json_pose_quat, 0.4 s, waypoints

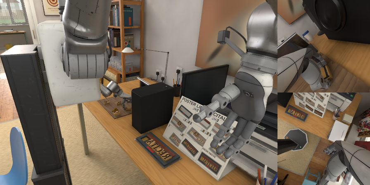R 279 -502 527, -79 1 -61, 61 0 -79, 104, tips 9 -10 133, 25 112 135, 7 113 135, -11 113 131. L 438 528 33, 6 -1 -100, -99 16 -6, 48, tips 13 -17 134, 26 -82 136, 7 -81 136, -11 -43 71. Base. Camera 30 -735 750, 34 85 -40, 93 -37 0
{"right": {"position": [0.279, -0.502, 0.527], "rotation": [0.312, -0.637, -0.633, 0.310], "gripper": 0.104, "thumb": [0.009, -0.010, 0.133], "index": [0.025, 0.112, 0.135], "middle": [0.007, 0.113, 0.135], "ring": [-0.011, 0.113, 0.131]}, "left": {"position": [0.438, 0.528, 0.033], "rotation": [0.020, -0.648, 0.761, -0.024], "gripper": 0.048, "thumb": [0.013, -0.017, 0.134], "index": [0.026, -0.082, 0.136], "middle": [0.007, -0.081, 0.136], "ring": [-0.011, -0.043, 0.071]}, "base": [0.000, 0.000, 0.000]}

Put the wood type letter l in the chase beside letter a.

{"right": {"position": [0.278, -0.502, 0.527], "rotation": [0.313, -0.637, -0.633, 0.309]}, "left": {"position": [0.432, 0.523, 0.068], "gripper": 0.032, "thumb": [0.014, -0.029, 0.132], "index": [0.025, -0.077, 0.135], "middle": [0.007, -0.075, 0.134], "ring": [-0.011, -0.043, 0.068]}}
